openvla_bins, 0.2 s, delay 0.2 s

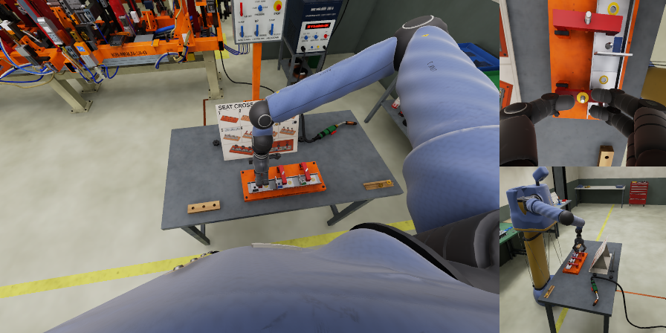R 46 44 866, 0 53 85, 15 84 -52, 23, tips 0 -24 158, 15 22 160, -15 22 160. Base. Head -8 58. Camera 844, 0 -52 -85

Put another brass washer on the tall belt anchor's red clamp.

162 124 121 128 128 128 54 128 128 128 128 128 128 128 128 128 128 128 128 128 128
